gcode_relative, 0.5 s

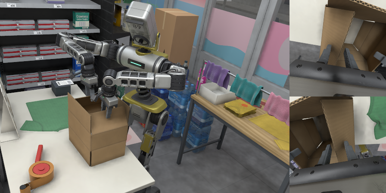R 385 -84 271, 2 19 -98, -34 -92 -19, 38. L 444 73 272, -11 -16 -98, -34 -92 19, 39. Base. Camera 1302 777 956, -77 -45 -46, -55 83 12

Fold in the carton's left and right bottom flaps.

T1 G91 G1 X6.5 Y15.2 Z-11.6 A13.5 B-1.2 C1.3 S37.6
T2 G91 G1 X-5.9 Y-15.5 Z-11.1 A-11.3 B7.6 C-1.8 S38.0
